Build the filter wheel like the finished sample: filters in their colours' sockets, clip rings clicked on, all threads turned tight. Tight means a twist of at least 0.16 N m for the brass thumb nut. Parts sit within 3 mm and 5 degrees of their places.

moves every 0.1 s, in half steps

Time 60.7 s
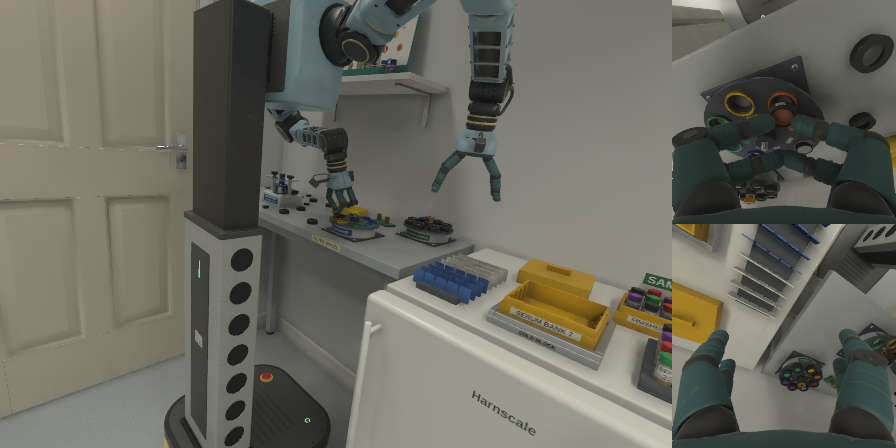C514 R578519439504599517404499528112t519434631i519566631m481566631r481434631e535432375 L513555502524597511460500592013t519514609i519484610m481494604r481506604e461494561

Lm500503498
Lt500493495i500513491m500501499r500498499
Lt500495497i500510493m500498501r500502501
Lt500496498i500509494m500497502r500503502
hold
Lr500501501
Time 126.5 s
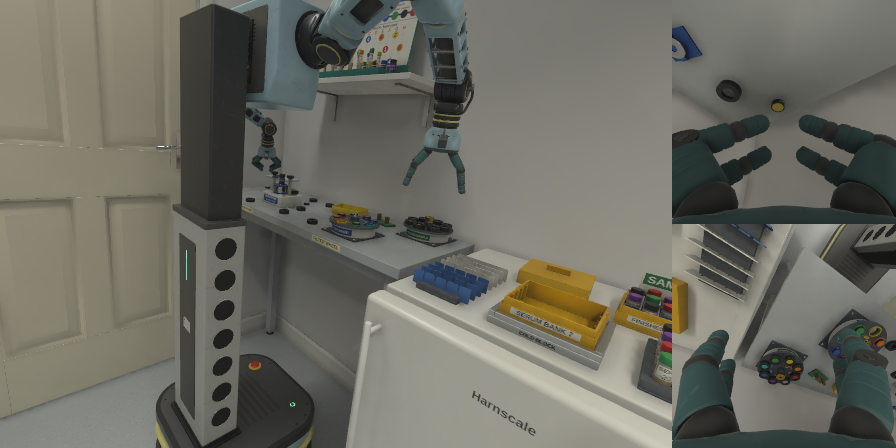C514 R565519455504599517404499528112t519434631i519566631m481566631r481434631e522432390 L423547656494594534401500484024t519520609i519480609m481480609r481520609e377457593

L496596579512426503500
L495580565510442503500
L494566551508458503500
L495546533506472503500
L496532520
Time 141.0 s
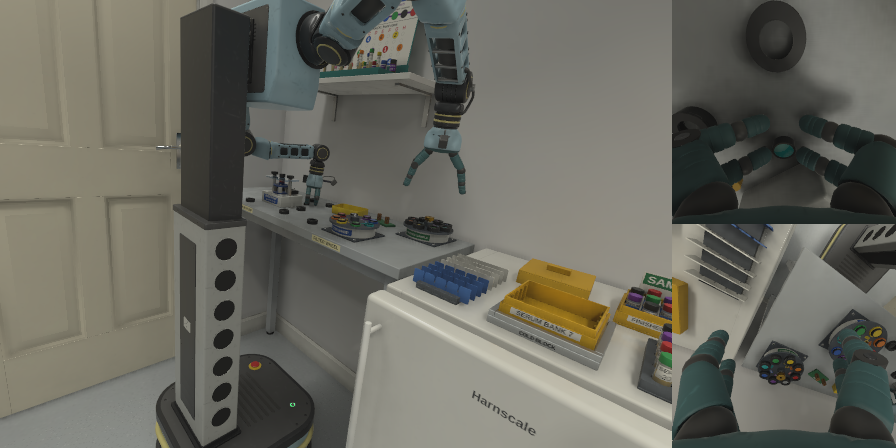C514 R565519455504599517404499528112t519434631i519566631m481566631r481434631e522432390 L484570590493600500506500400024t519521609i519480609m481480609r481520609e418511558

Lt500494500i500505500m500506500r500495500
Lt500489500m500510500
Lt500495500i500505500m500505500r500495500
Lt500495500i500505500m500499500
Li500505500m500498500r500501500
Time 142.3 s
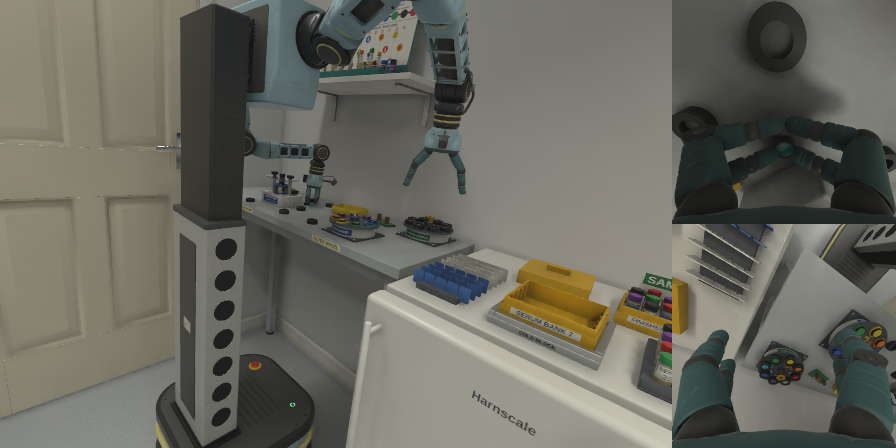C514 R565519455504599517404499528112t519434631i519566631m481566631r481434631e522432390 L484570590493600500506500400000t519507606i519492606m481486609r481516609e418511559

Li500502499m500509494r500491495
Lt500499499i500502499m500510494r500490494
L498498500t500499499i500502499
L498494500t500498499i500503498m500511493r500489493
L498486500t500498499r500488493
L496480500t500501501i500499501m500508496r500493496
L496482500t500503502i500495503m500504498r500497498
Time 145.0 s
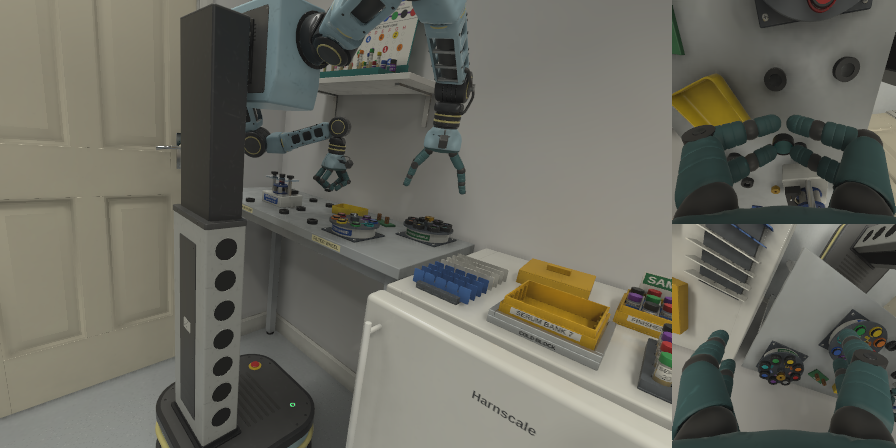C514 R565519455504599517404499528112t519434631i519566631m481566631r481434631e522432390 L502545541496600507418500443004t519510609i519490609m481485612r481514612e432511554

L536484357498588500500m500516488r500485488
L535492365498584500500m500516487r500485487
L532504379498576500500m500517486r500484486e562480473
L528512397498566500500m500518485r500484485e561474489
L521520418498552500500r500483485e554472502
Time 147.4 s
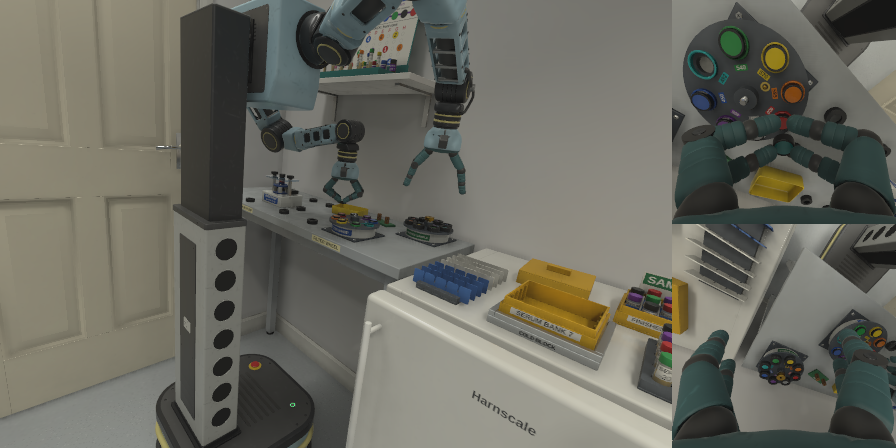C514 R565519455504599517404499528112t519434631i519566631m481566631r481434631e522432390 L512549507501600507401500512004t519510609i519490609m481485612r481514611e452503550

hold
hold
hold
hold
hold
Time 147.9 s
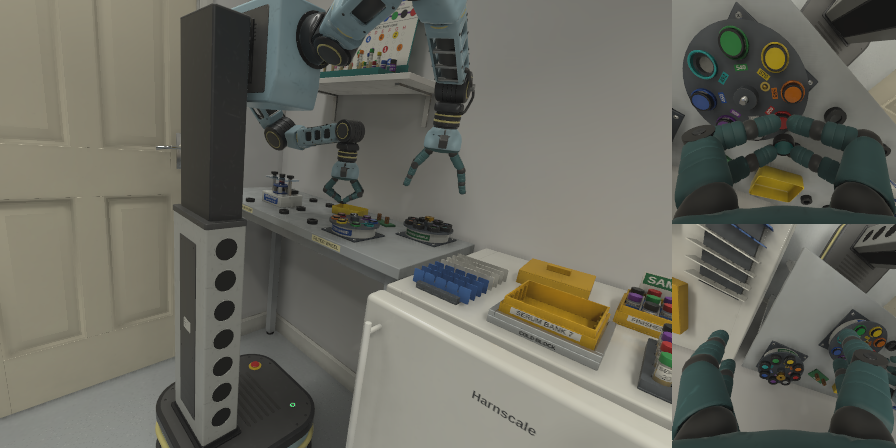C514 R565519455504599517404499528112t519434631i519566631m481566631r481434631e522432390 L512549507501600507401500512004t519510609i519490609m481485612r481514611e454501553

B500496500
B500485500
B500472500
B500461499
B500454499
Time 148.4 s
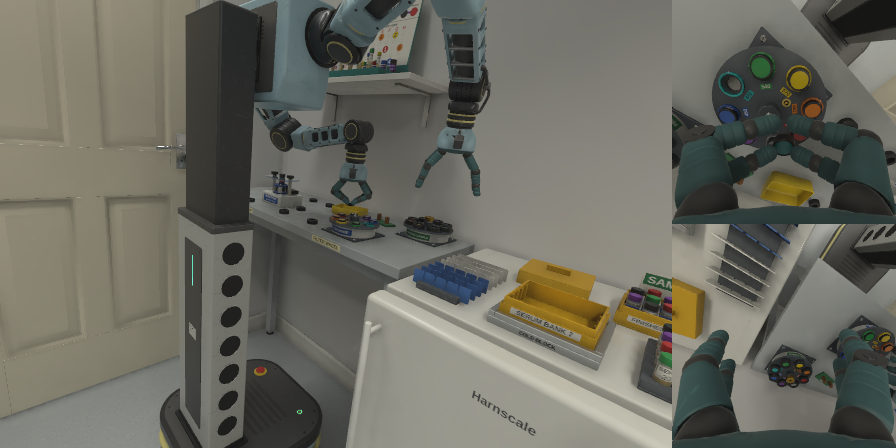C514 R573519446504599516404500528112t519434631i519566631m481566631r481434631e529432382 L520548498501600507401500512004t519510609i519490609m481485612r481514611e461501545

B500452499
B500457499
B500466499
B500478500
L491498507
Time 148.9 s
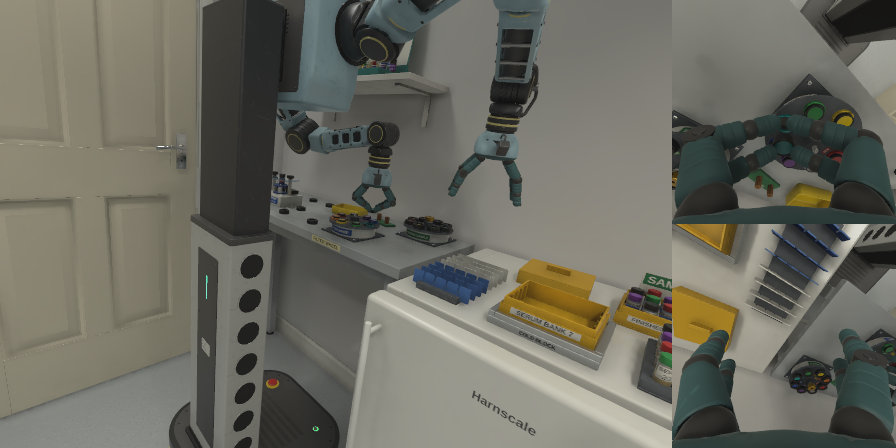C514 R586520432504598517404499528112t519434631i519566631m481566631r481434631e543432368 L533549484500600507401499512004t519510609i519490609m481485612r481514611e474501531

hold
hold
hold
hold
hold
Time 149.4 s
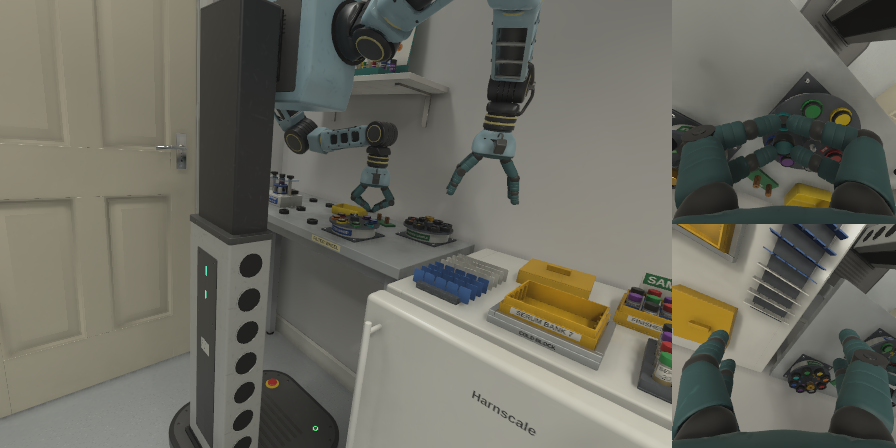C514 R585519433504599517404499528112t519434631i519566631m481566631r481434631e543432368 L533549485501600507401500512004t519510609i519490609m481485612r481514611e474501531

hold
hold
hold
hold
hold
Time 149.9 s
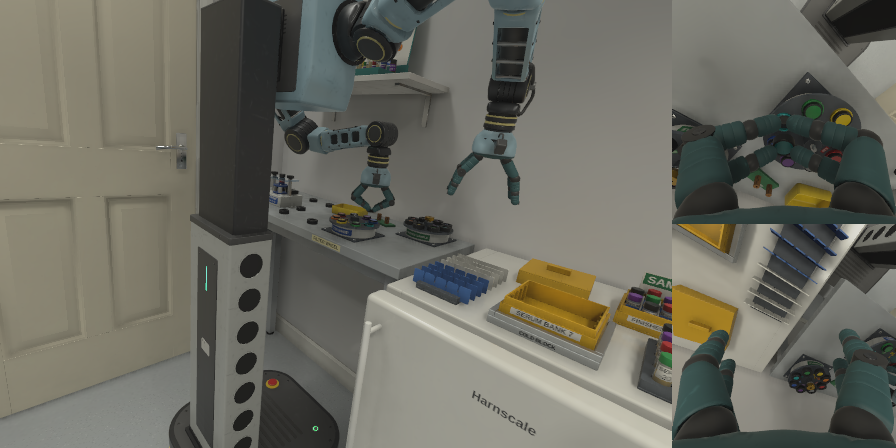C514 R585519433504599517404499528112t519434631i519566631m481566631r481434631e543432368 L532549485501600507401500512004t519510609i519490609m481485612r481514611e474501531

hold
L502492496
L505486494
L509500489
L509522487
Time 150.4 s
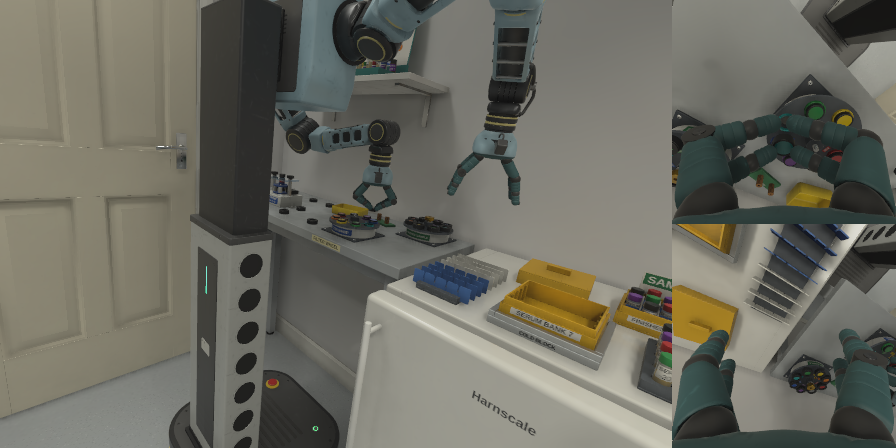C514 R585519433504599517404499528112t519434631i519566631m481566631r481434631e543432368 L534548484501600507401500512004t519510609i519490609m481485612r481514611e475500530

L502542496
L492550505
L487544511
L485536511
L489522507
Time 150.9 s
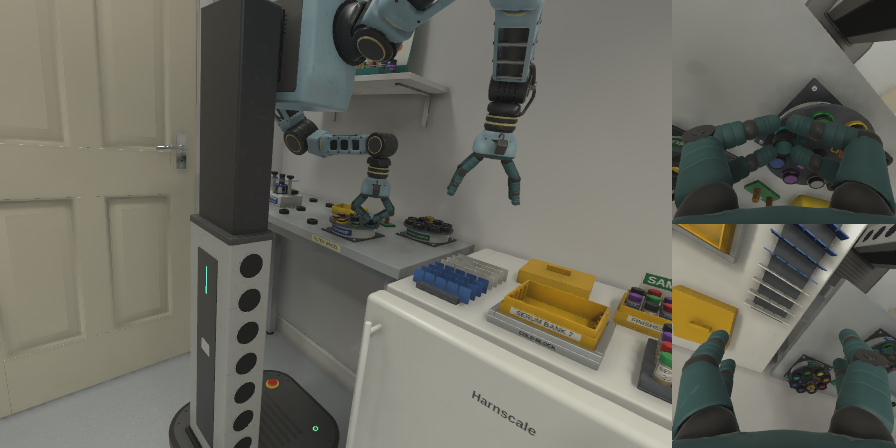C514 R585519433504599517404499528112t519434631i519566631m481566631r481434631e543432368 L533556484500600507401500512004t519510609i519490609m481485612r481514611e474502529

hold
hold
hold
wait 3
L496500502
L496502502
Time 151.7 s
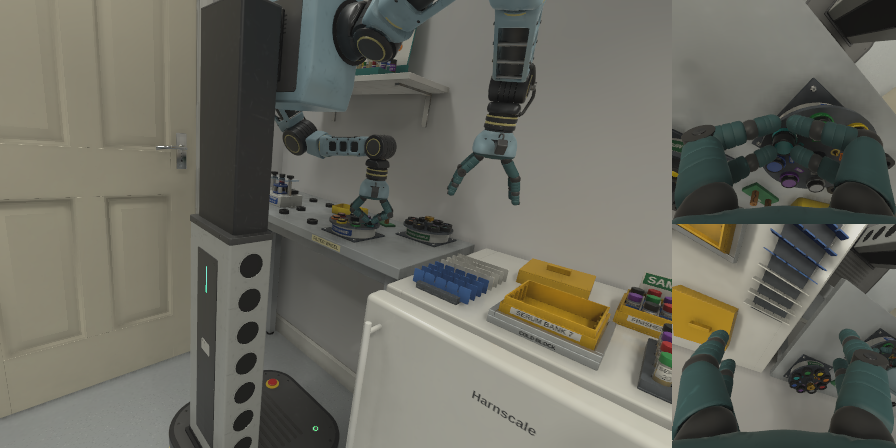C514 R585519433504599517404499528112t519434631i519566631m481566631r481434631e543432368 L533557485501600507401500512004t519510609i519490609m481485612r481514611e473502530

L496506502
L496510500
L496512500
L496512500
L496512500
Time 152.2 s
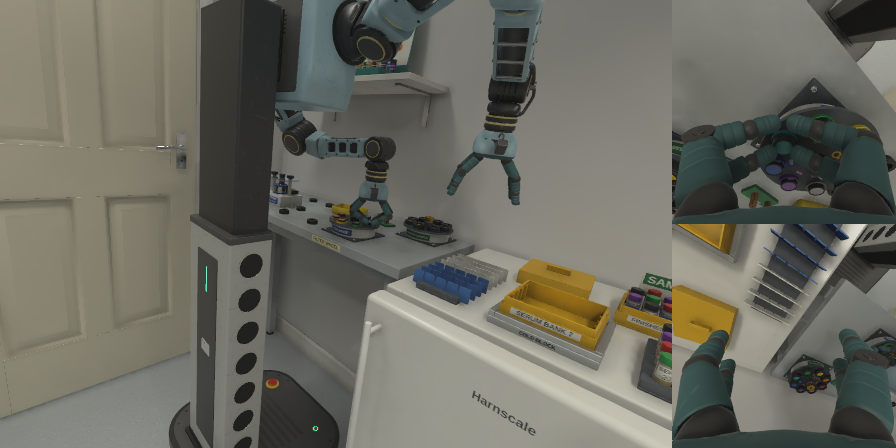C514 R585519433504599517404499528112t519434631i519566631m481566631r481434631e543432368 L532558485501600507401500512004t519510609i519490609m481485612r481514611e473502530

L496516502
hold
hold
L496506500
L496502500
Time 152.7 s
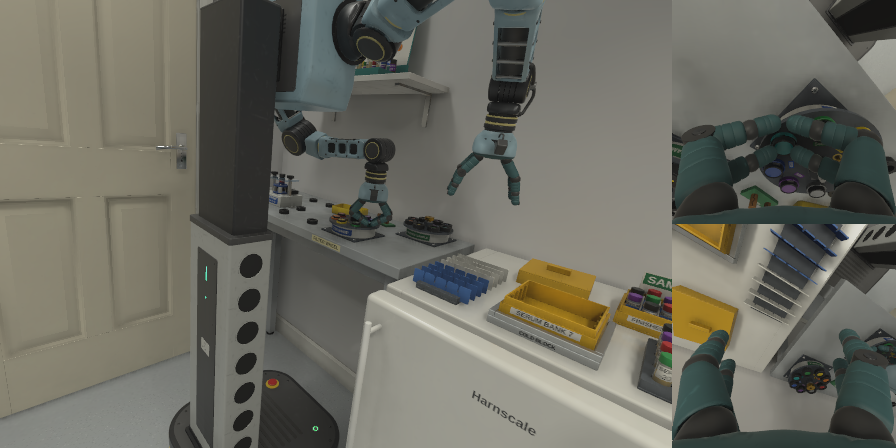C514 R585519432504598517404499528112t519434631i519566631m481566631r481434631e543432368 L532559485501600508401500512004t519510609i519490609m481485611r481514611e473502529

hold
hold
hold
L498500500500500500500
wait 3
Lt500504500i500496500m500522475r500478475
Lt500515500i500486500m500514480r500487480
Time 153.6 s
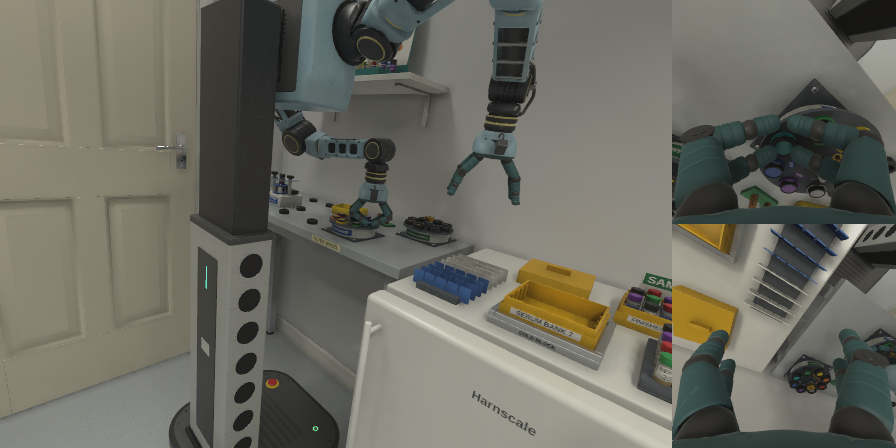C514 R585519433504599517404499528112t519434631i519566631m481566631r481434631e543432368 L532559485501600507401500512007t519512609i519488609m481485611r481514611e473502529

Li500486500m500512481r500488481
Lt500510500m500510483r500490483
L496496500m500508487r500491487
Lm500507490r500492489
Lm500506492r500493491
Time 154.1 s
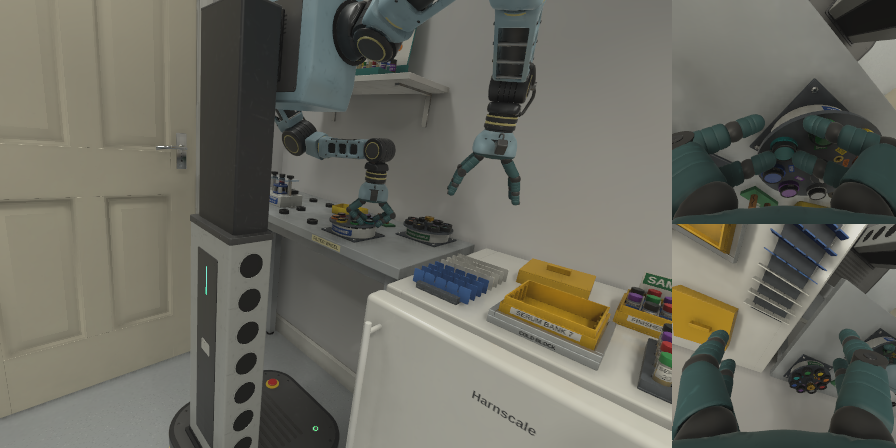C514 R585519433504599517404499528112t519434631i519566631m481566631r481434631e543432368 L532559485501600507401500512032t519524609i519475609m481485603r481516604e473503530

Lm500505495r500494494
Lt500501501m500503497r500496496
Lm500493504r500507504
Lm500489506r500511506
Lm500489506r500511506
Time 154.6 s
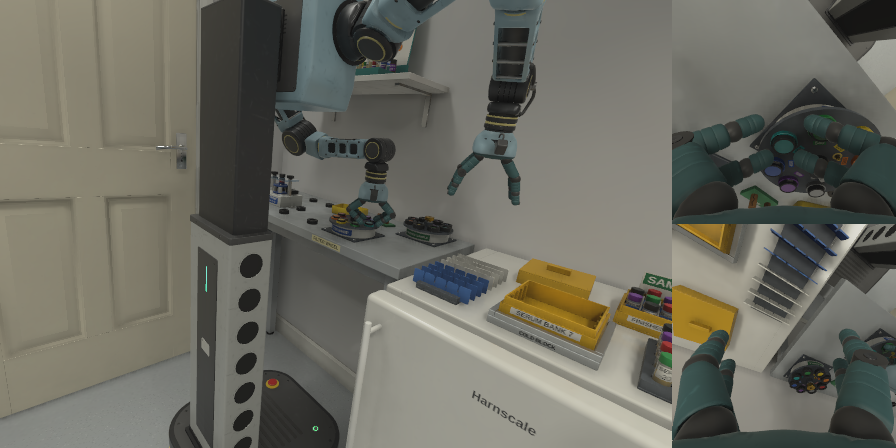C514 R585519433504599517404499528112t519434631i519566631m481566631r481434631e543432368 L532559485501600507401500512033t519525610i519475609m481483605r481517605e473503530

Lm500493504
Lr500504502
L498498500
L495484506
L493468515
L483454541
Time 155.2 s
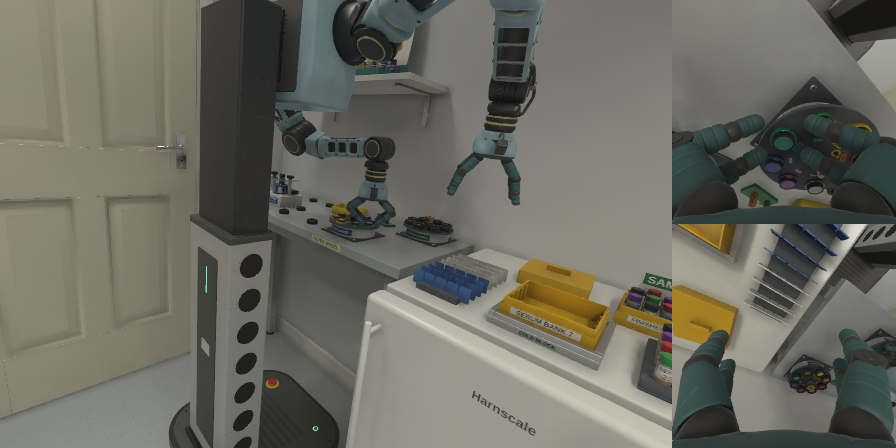C514 R585519433504599517404499528112t519434631i519566631m481566631r481434631e543432368 L532558485501600507401500512033t519525610i519475609m481476609r481524609e472502530

L474450570502500500500
L462456603504500500500
L454468626506500500500
L449480641508500499500
L448488647
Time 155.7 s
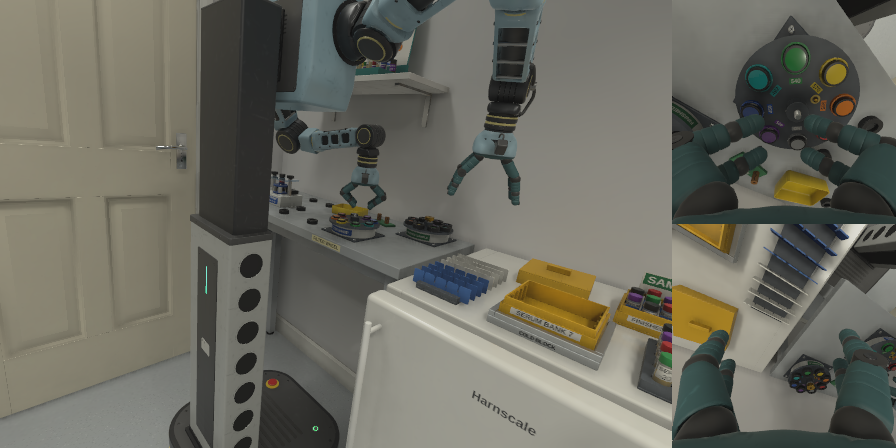C514 R585519433504598517404499528112t519434631i519566631m481566631r481434631e543432368 L526550504502600509401501512033t519525610i519475609m481476609r481525609e464502545

L446494649508498499500
L446498649508498501500
L446502649508500501500
L446504647508500501500e416458573
L444506649508500499500
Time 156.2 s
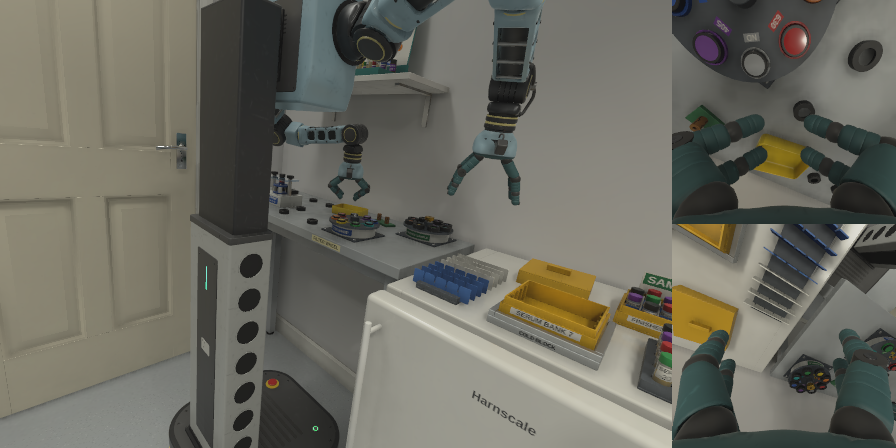C514 R585519433504598517404499528112t519434631i519566631m481566631r481434631e543432368 L517550533502599513401500512033t519525610i519475609m481476609r481525609e448497560

L444508649
L444510647506500500500
L444512647508500499500
L444514645508500499500
L444514645508500499500
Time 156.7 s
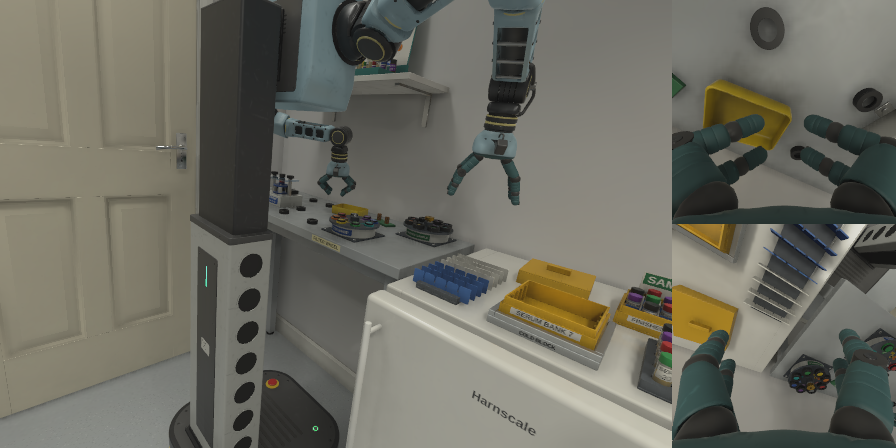C514 R585519433504598517404499528112t519434631i519566631m481566631r481434631e543432368 L508552558502599517401500512033t519525610i519475609m481476609r481525609e432488570

L442516645508500499500
L442518645
L440520645508500499500
L442522645
L443526639508500499500
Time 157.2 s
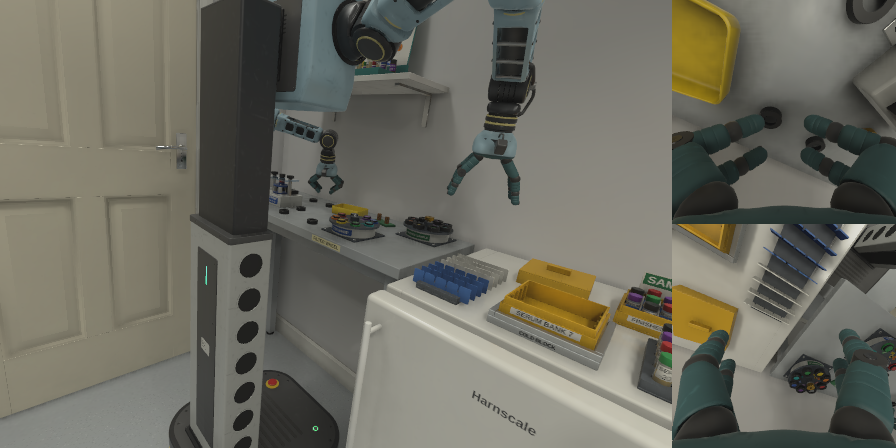C514 R585519433504599517404499528112t519434631i519566631m481566631r481434631e543432368 L496556589502598521401500512033t519525610i519475609m481476609r481525609e422480573

L446528631
L451528614506500500500
L456530598506500500500
L464532577
L473532558
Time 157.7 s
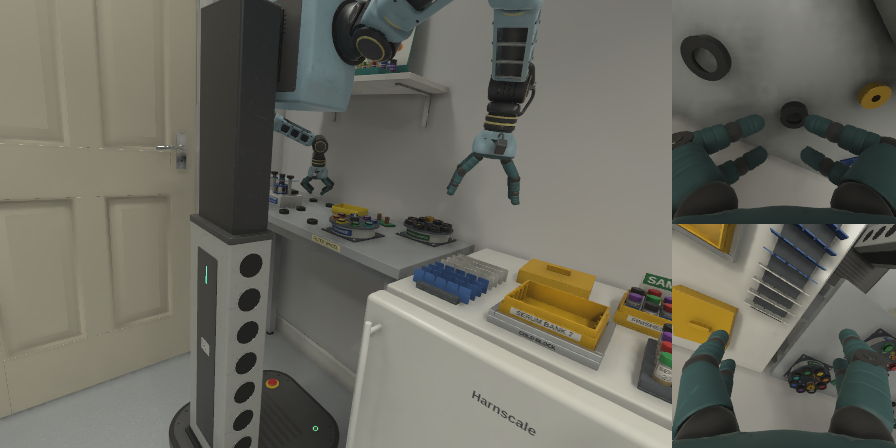C514 R585519433504599517404499528112t519434631i519566631m481566631r481434631e543432368 L488562612503597524401500512033t519525610i519475609m481476609r481525609e420479574

L481530538
L490524521
L495516508
L496508502
hold
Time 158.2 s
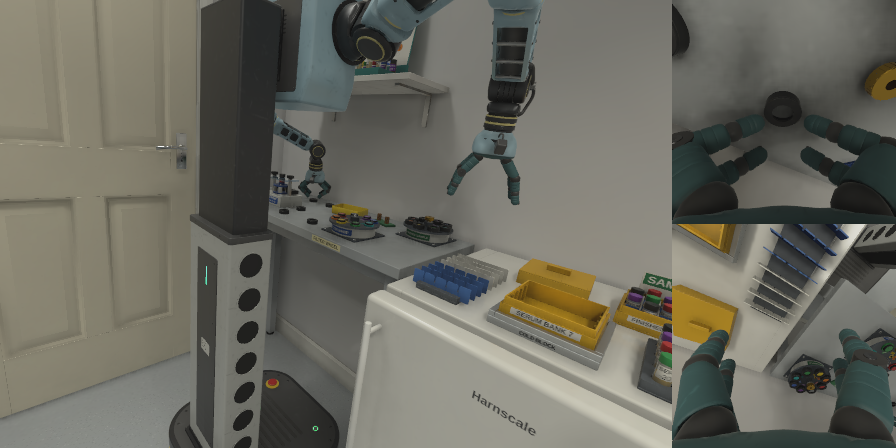C514 R585519433504599517404499528112t519434631i519566631m481566631r481434631e543432368 L485566617503597525401500512033t519525610i519475609m481476609r481525609e421480574

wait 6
L500500498
hold
hold
L500498498
hold
hold
hold
L500504500502500498500
L502508500
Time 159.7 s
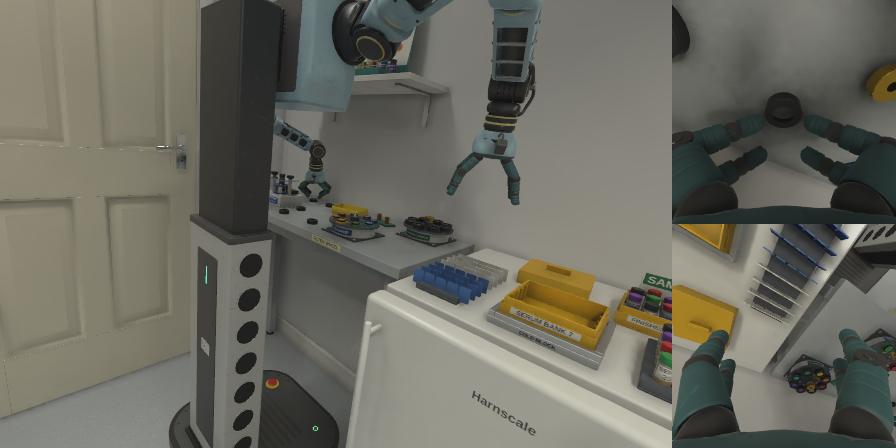C514 R585519433504599517404499528112t519434631i519566631m481566631r481434631e543432368 L486566617503597525401500512033t519525610i519475609m481476609r481525609e421480573

hold
L500504498
hold
hold
hold
Lt500490499i500510500m500505500r500490500
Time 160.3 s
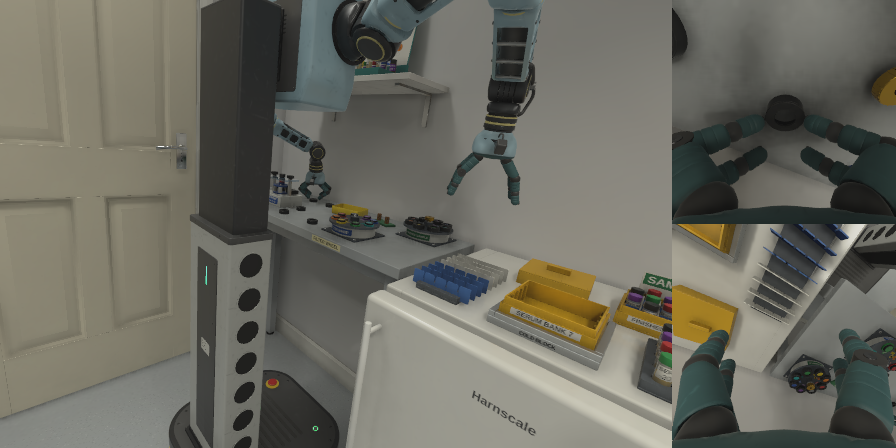C514 R585519433504599517404499528112t519434631i519566631m481566631r481434631e543432368 L486567617504597526401501512033t519525610i519475609m481476609r481524609e422481573

hold
Lt500494500i500505500m500505500r500495500
Lt500500499i500501499m500505500r500496500
Lm500505500
Lt500496498i500505497m500503498r500496498
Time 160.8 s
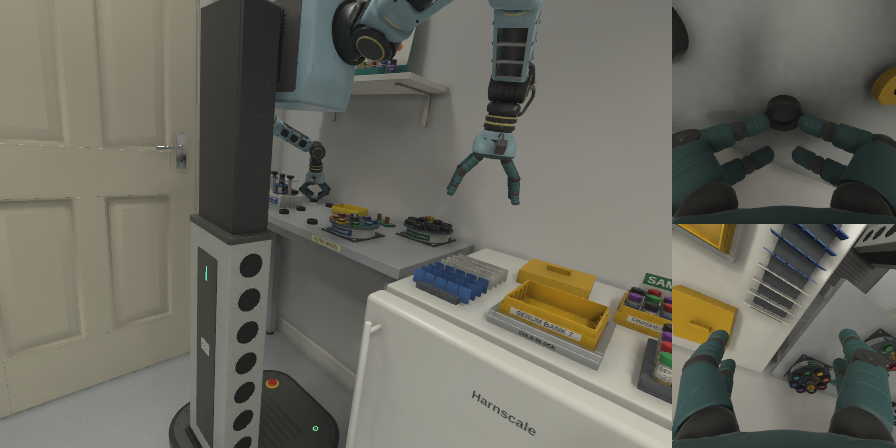C514 R585519433504599517404499528112t519434631i519566631m481566631r481434631e543432368 L486567617504597526401501512024t519520609i519479610m481483609r481515609e422481573

Lt500491495i500513492m500509493r500490493
Lt500486491i500519486m500514488r500485487
L500496498t500485489i500521483m500515488r500485487
L500488494t500484489i500522483m500509493r500491493
L505476484m500505498r500495498e493486507
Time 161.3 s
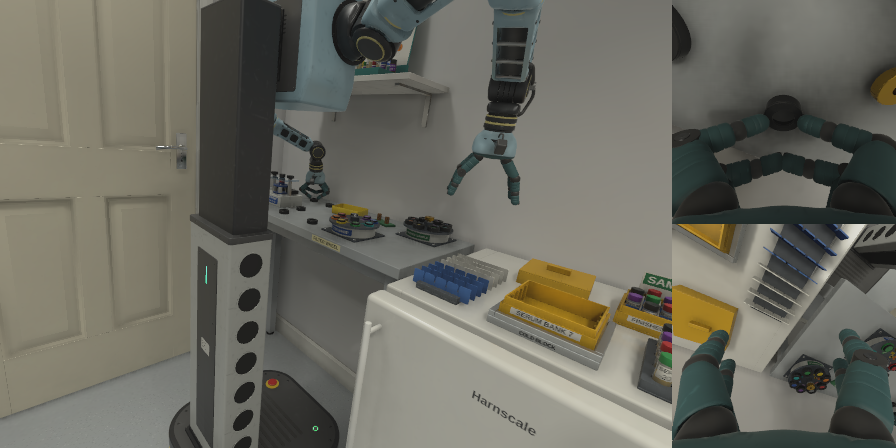C514 R585519433504599517404499528112t519434631i519566631m481566631r481434631e543432368 L486567616504597526401501512023t519519609i519479610m481493601r481504601e421480573

L511464465
L523456438t500485490i500522483
L535452409
L543452388t500486491i500521485m500504498r500496498
L548454376t500487491i500520485m500503498r500497498
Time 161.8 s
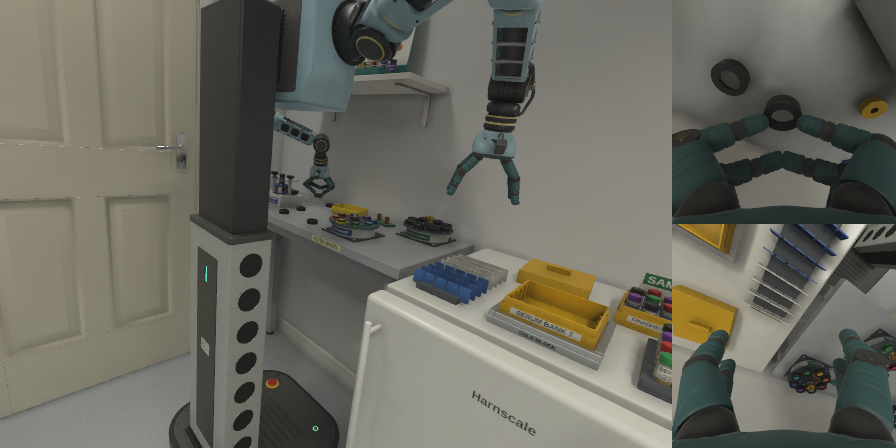C514 R585519433504599517404499528112t519434631i519566631m481566631r481434631e543432368 L491559605504596526401501512023t519519609i519479610m481493603r481504602e419478574

L552458369t500488492i500520486
L551462365i500519486m500502498r500498498
L553466365t500488493i500519487m500502499r500498499
L553470365t500489493
L553474363m500502499e561538487
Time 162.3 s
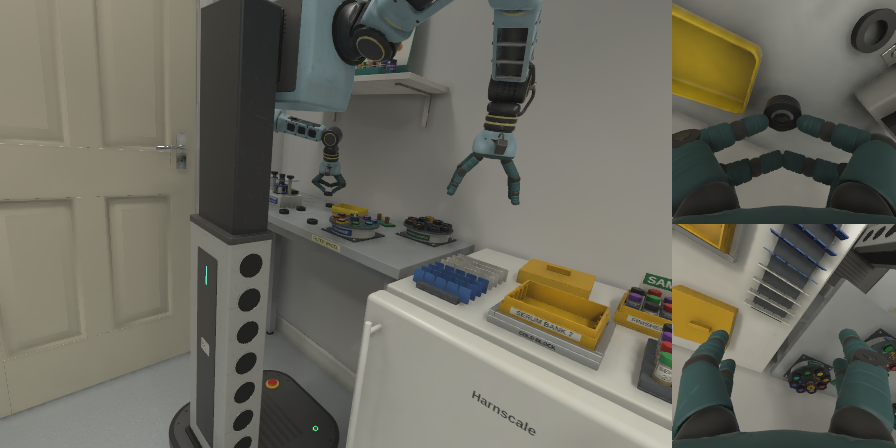C514 R585519433504599517404499528112t519434631i519566631m481566631r481434631e543432368 L502552576504596526401500512023t519519609i519479611m481493603r481505603e424483572

L553476363
L553478363t500489494r500498499
L553480363
L553484363
L553488363
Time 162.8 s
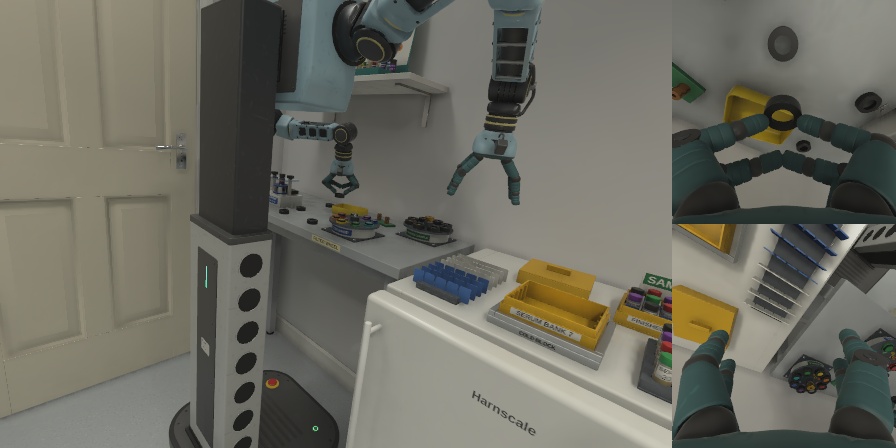C514 R585519433504599517404499528112t519434631i519566631m481566631r481434631e542432368 L511548553503596526401500512023t519519610i519479611m481492604r481505603e439491567

L551494365i500518488m500501499r500499499
L548500372
L543506384
L538512399t500490494i500517488
L529518415
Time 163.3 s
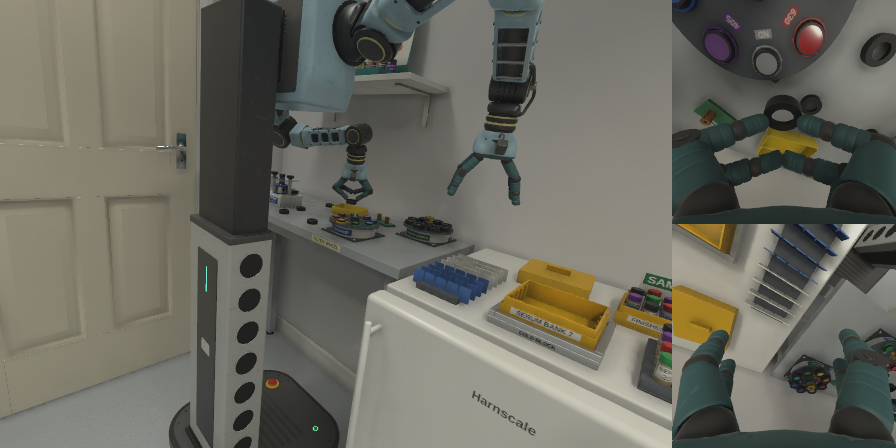C514 R585519433504599517404499528112t519434631i519566631m481566631r481434631e542432368 L521548529503596526401500512023t519519610i519479611m481492604r481505603e455499556

L523522436r500499499
L514524455e528506472
L508522473
L503516486
L500510496
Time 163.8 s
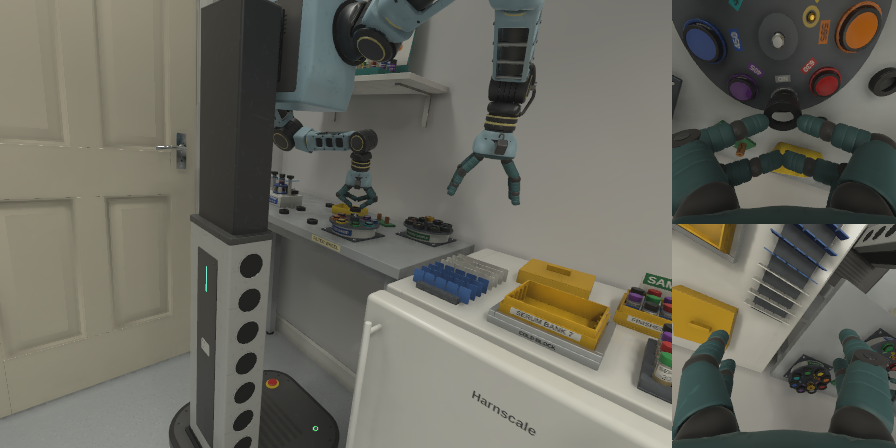C514 R585519433504599517404499528112t519434631i519566631m481566631r481434631e543432368 L524553520503596526401500512023t519519610i519479611m481492604r481505603e460501550

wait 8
L496500500
hold
hold
L494504498
L494508498
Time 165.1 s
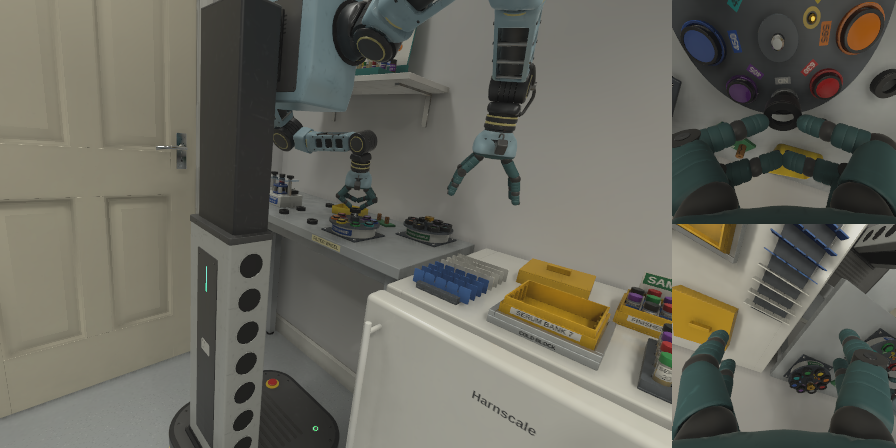C514 R585519433504599517404499528112t519434631i519566631m481566631r481434631e543432368 L524554520504597526401500512023t519519610i519479611m481492604r481505603e460501550

L494512498
L494516498
L496514500
L496512500
hold
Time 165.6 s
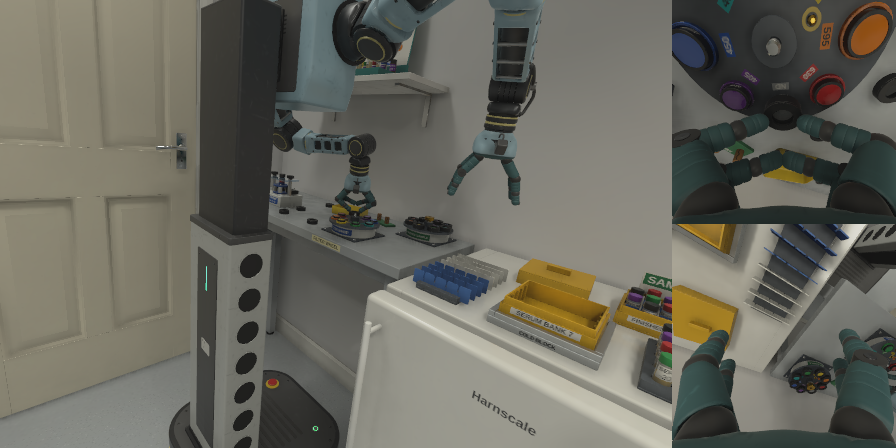C514 R585519433504599517404499528112t519434631i519566631m481566631r481434631e543432368 L524556519503597526401500512023t519519610i519479610m481492604r481505603e459501549

hold
L498502500
hold
hold
hold
L498502500
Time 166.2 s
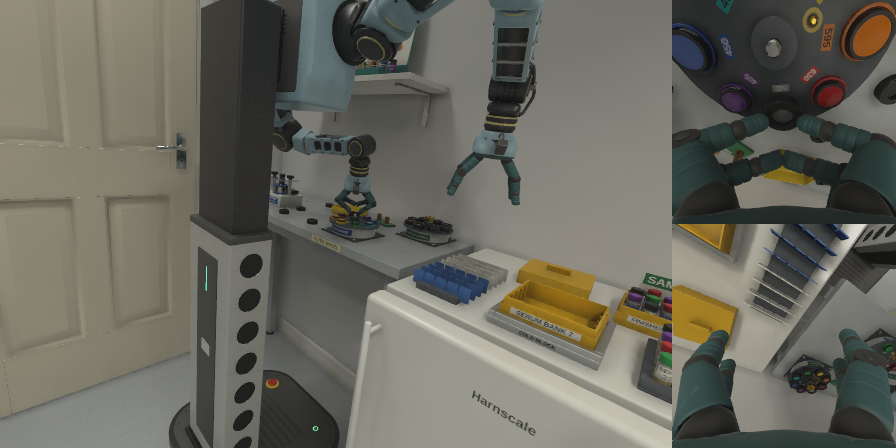C514 R585519433504599517404499528112t519434631i519566631m481566631r481434631e543432368 L524557519504597526401500512023t519519610i519479610m481492604r481505603e459501549

L498508500
L496514502
L496522502
L496528504t500489494i500518487m500502498r500498498
L496532504t500488492i500519488m500503497r500497497
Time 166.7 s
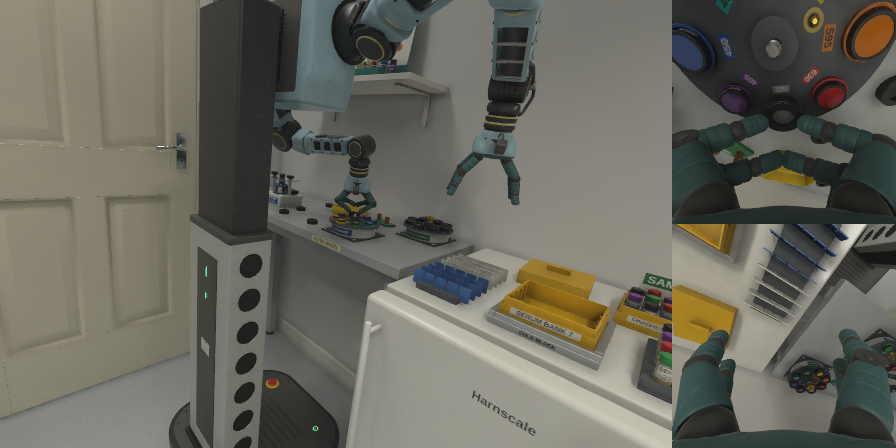C514 R585519433504598517404499528112t519434631i519566631m481566631r481434631e543432368 L524557519504597525401501512024t519519609i519479609m481492604r481505603e459501549

Lt500486491i500521486m500505496r500495496
Lt500485491i500522485m500506495r500494495
L496518502
L496508502m500506496
L496502500
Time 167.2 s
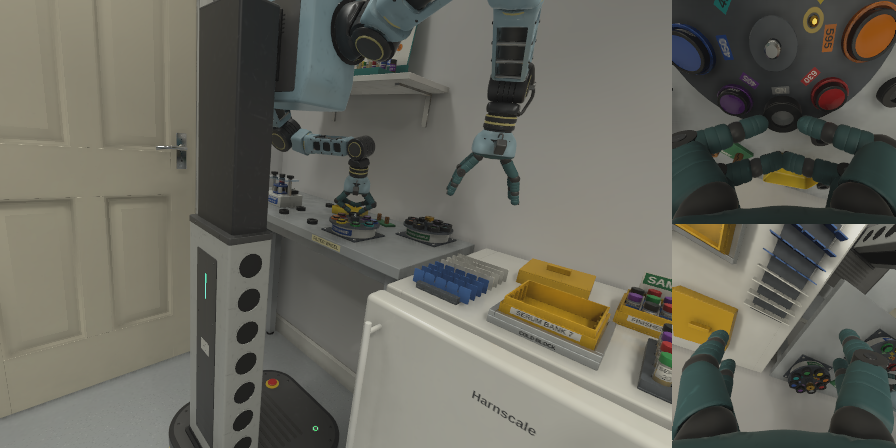C514 R585519432504598517404499528112t519434631i519566631m481566631r481434631e543432368 L524558519504597524401501512024t519519607i519479608m481493602r481504602e458502549

L498498500
L498498500
L498498500
hold
hold
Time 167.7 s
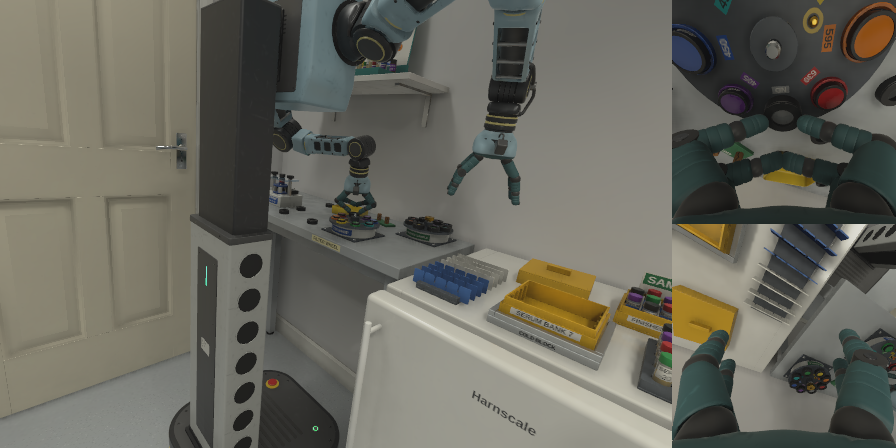C514 R585519433504599517404499528112t519434631i519566631m481566631r481434631e543432368 L524557519504597526401501512023t519519609i519479609m481493603r481504602e459502549

L498498500t500488493i500518489m500504497r500496497
L496494502500498502500t500496498i500507497m500501499r500499499
L487484509500494502500t500501500i500499500m500499500r500501500
L476474520500488500500t500504500i500497500m500497500r500503500
L453466540500478500500t500505500i500495501m500495500r500505500
L433464560500470500500t500505500m500487503r500515504
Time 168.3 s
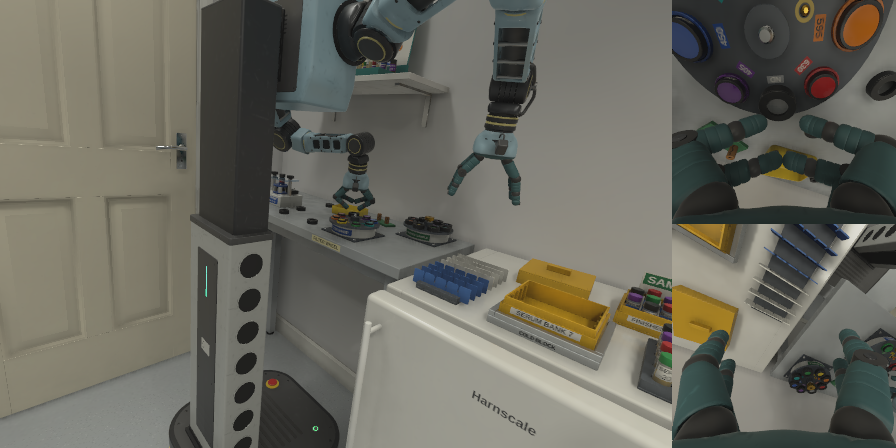C514 R585519433504599517404499528112t519434631i519566631m481566631r481434631e543432368 L521554522502597526400500507029t519522609i519477610m481490603r481507603e456501551

L414470575500460500500i500498500m500487505r500515505
L403478586500454500500i500500499m500489505r500513505
L397490591500450500500r500508503e397480544
L393500593500448502500m500496502r500505502e395474541
L393510593500448502500e395468537
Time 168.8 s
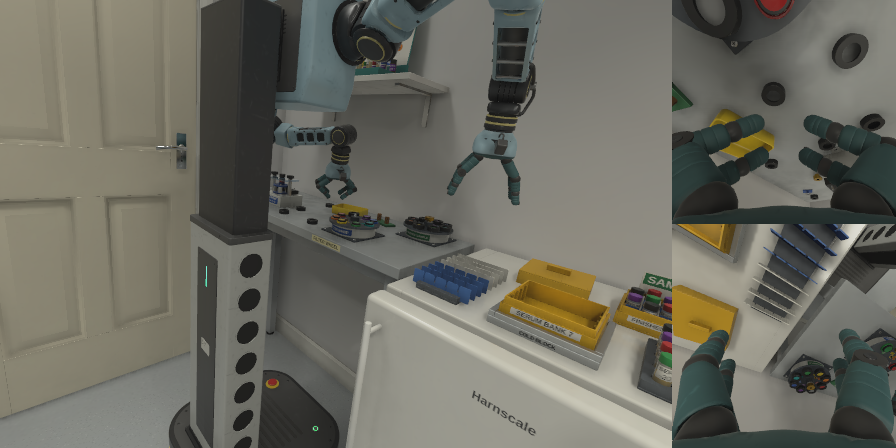C514 R585519433504598517404499528112t519434631i519566631m481566631r481434631e543432368 L506550536496597525402501481033t519525609i519475609m481477608r481523608e438499560

L393520593500448502500
L393530591502448502500
L395538591502448502500
L401546586502452500500
L410550580502456500500
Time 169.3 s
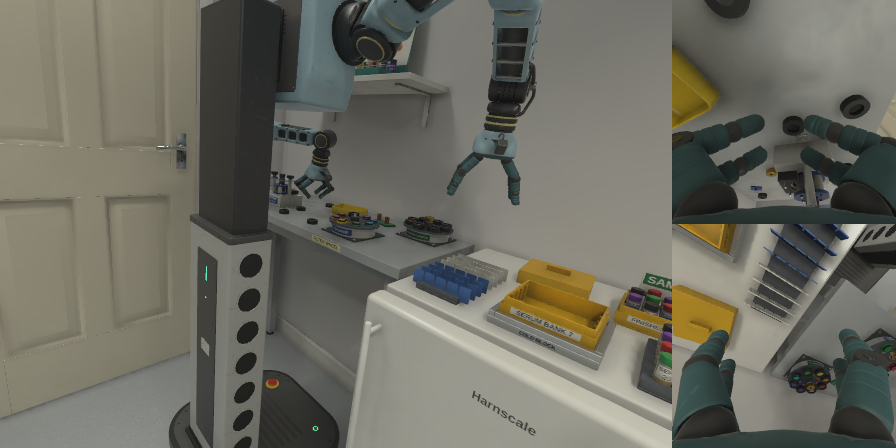C514 R585519433504598517404499528112t519434631i519566631m481566631r481434631e543432368 L484556555486597521416500446033t519525609i519475609m481476609r481524609e419492564

L425550564502466500500
L442544549502474500500
L461536533502482500500
L476528520
hold
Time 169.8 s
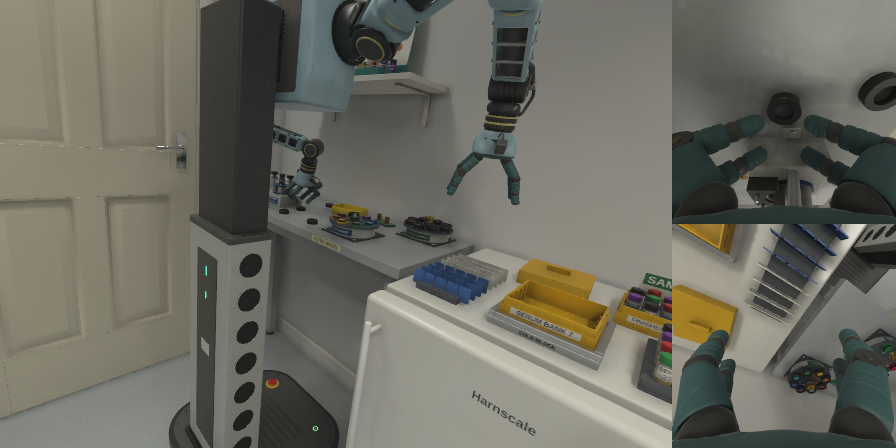C514 R585519433504599517404499528112t519434631i519566631m481566631r481434631e543432368 L473564565483597519426500432033t519525609i519475609m481476609r481524609e411487564

L494510502500498500500
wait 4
L498498500
hold
hold
L498506500
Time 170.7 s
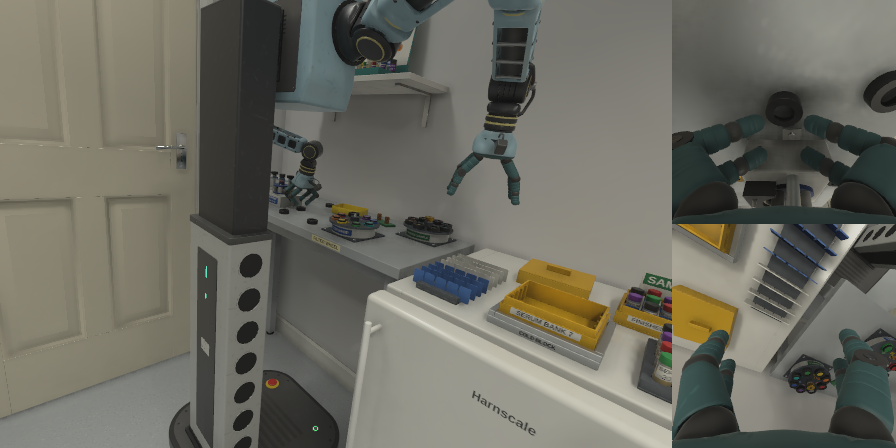C514 R585519433504599517404499528112t519434631i519566631m481566631r481434631e543432368 L473566566482597519428500431033t519525609i519475609m481476609r481524609e411487564

L498512502
L498512500
L498508500
hold
hold
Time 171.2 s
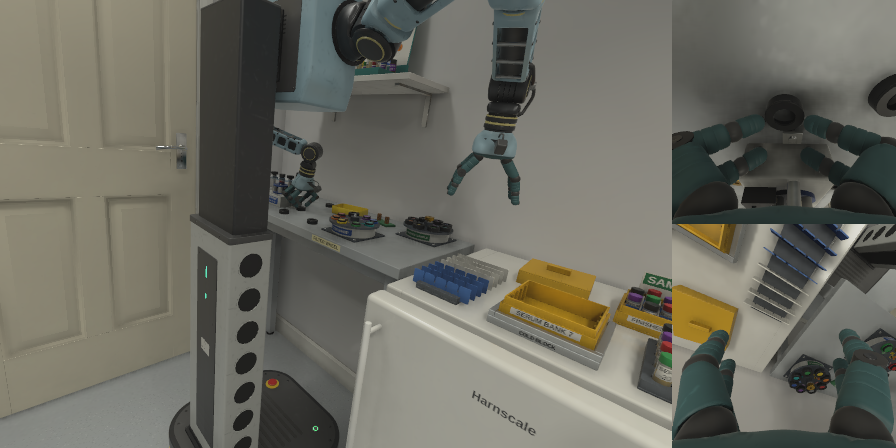C514 R585519433504599517404499528112t519434631i519566631m481566631r481434631e543432368 L472567566482597519428500431033t519525609i519475609m481476609r481524609e411488564

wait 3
Lt500490500i500510500m500505500r500495500
hold
Lt500495500i500505500m500505500r500495500
Lt500500499i500501499m500505500r500495500
Lm500505500r500495500
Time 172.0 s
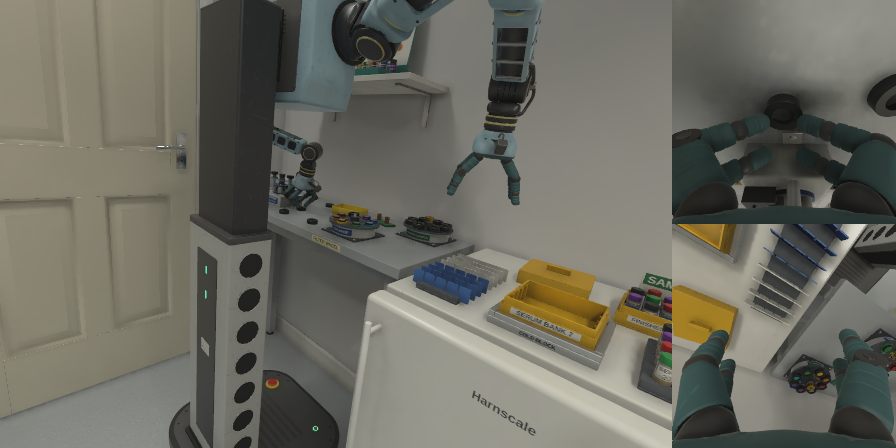C514 R585519433504599517404499528112t519434631i519566631m481566631r481434631e543432368 L473567566482597519428500431023t519519610i519480610m481481609r481519609e411488564

Lt500499499i500502499m500502500r500497500
Lt500494497i500509495m500506496r500494496
Lt500489493i500516489m500512490r500488490
Lt500486490i500521484m500516486r500484486
Lm500512491r500489491
